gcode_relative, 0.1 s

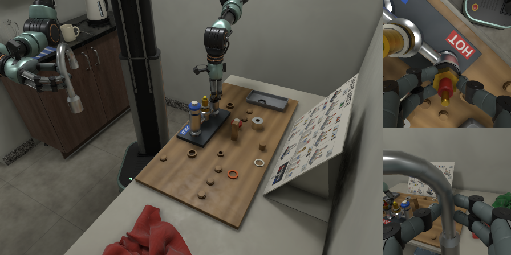R 605 -31 367, 14 97 -17, 99 -15 0, 13, tips 0 -15 144, 12 15 145, -12 14 145. L 301 382 120, 0 0 -100, -99 -17 0, 20, tips 0 19 144, 12 -19 146, -12 -17 145. Base. Camera 1230 348 717, -77 -5 -64, -4 100 -3

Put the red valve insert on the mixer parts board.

T1 G91 G1 X0.0 Y0.0 Z0.0 A0.0 B0.0 C0.0 S0.0
T2 G91 G1 X-0.1 Y-0.5 Z0.1 A-0.2 B0.0 C12.3 S5.3
